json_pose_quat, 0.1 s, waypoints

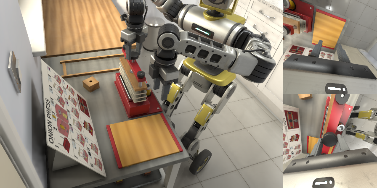R 409 -126 252, 1 0 -100, -100 -7 -1, 47. L 509 125 272, -1 0 -100, 34 94 0, 48. Base. Camera 990 494 801, -54 -51 -67, -73 68 6
{"right": {"position": [0.409, -0.126, 0.252], "rotation": [0.003, -0.733, 0.680, 0.000], "gripper": 0.047}, "left": {"position": [0.509, 0.125, 0.272], "rotation": [0.003, -0.173, -0.985, -0.001], "gripper": 0.048}, "base": [0.000, 0.000, 0.000]}

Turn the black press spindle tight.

{"right": {"position": [0.408, -0.126, 0.253], "rotation": [0.003, -0.724, 0.690, 0.000], "gripper": 0.041}}
